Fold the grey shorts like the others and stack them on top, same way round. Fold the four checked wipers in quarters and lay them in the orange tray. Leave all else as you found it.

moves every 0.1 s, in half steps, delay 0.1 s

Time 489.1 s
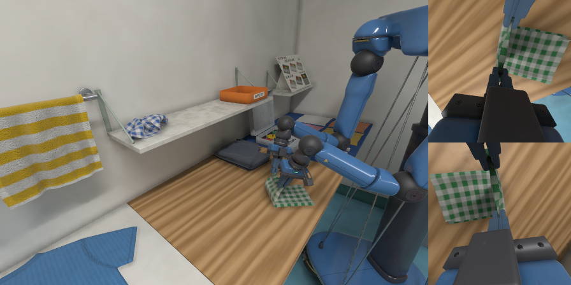C524 R560631447472591470405470497003e649609477 L561631421470591528595530503008e648607379

R560510500501500518500 L560512498501500518500
R558520499500500516500 L558520499498500517500
R553530498498500517500 L554530500498500517500
R548538500498500517500 L548538500500502516500
R543542499500500516500 L546542500500502516500
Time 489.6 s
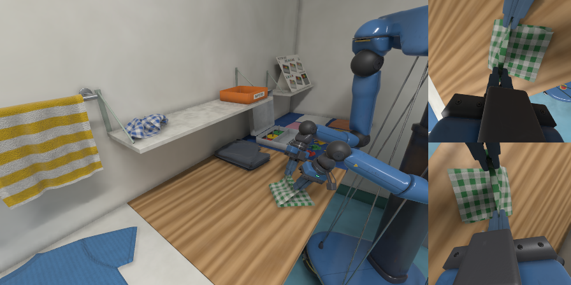C524 R578637447456584469412453497003e681607484 L578637421454584527588548503008e675610368

R539544498500500516500 L541546499500500516500
R535546499500500516500 L535546499500500516500
R529542500499500513500 L529542500499500513500
R521534501499500511500 L521534501500500508500
R512522499 L510524499502500506500
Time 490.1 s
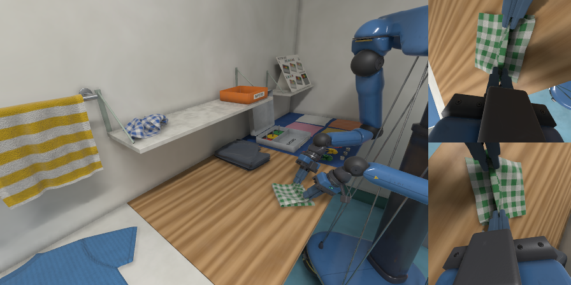C524 R587648446445578469419441497003e694602491 L588648421443577527581559502008e687608360

R506514500499500504500 L506516498501500504500
hold
R500502500
L501500502
hold
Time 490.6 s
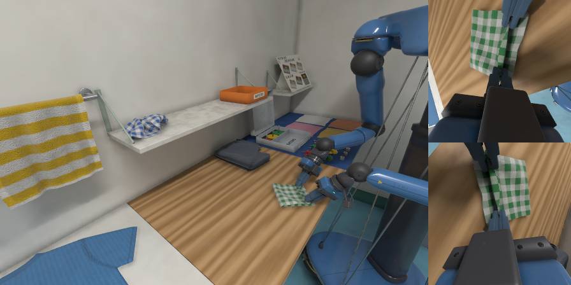C524 R589651446442575469421438498003e697601493 L589651421441575528579561503009e689607357

L500500500
hold
hold
R498502501 L499500498
hold
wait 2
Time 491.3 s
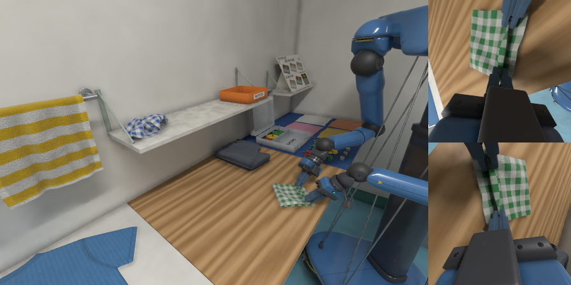C524 R588652446442575469421438498003e697601493 L589651421441575528579561503008e689607357

R502500499500500500519 L500500500498500501513
R504500499 L502500501
hold
L502500499
hold
hold
